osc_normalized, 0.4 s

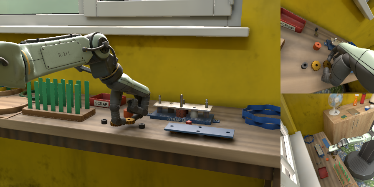R 505 -232 10, 2 -2 -100, 70 -71 3, 13, tips 22 33 129, 25 77 131, 8 54 76, -13 52 68. Camera -351 -340 304, 97 9 -23, 9 -100 0

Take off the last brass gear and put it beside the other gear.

[0.001, 0.000, -0.060, 0.000, 0.000, 0.000, 1.00, 0.000, 0.000, 0.000, 0.000, 0.000, 0.000, 0.000, 0.000, 0.000, 0.000, 0.000, 0.000]
